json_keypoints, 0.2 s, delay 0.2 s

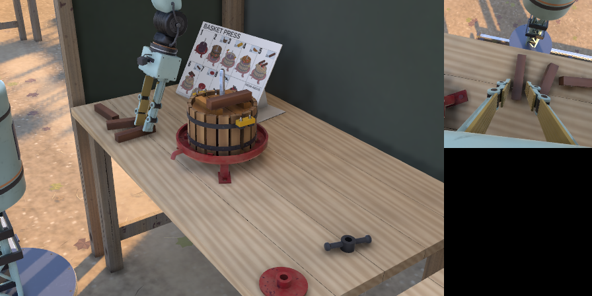R 544 -68 804, -35 -2 -94, -7 100 0, 46. Camera -70 -1513 1531, 47 74 -47, 84 -54 0
{"arm": {"points": [585.9, -64.8, 916.4, 546.6, -100.4, 803.9, 541.8, -34.7, 804.0]}}

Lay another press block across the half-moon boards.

{"arm": {"points": [585.1, -64.7, 906.7, 546.5, -100.5, 793.9, 541.7, -34.7, 794.0]}}
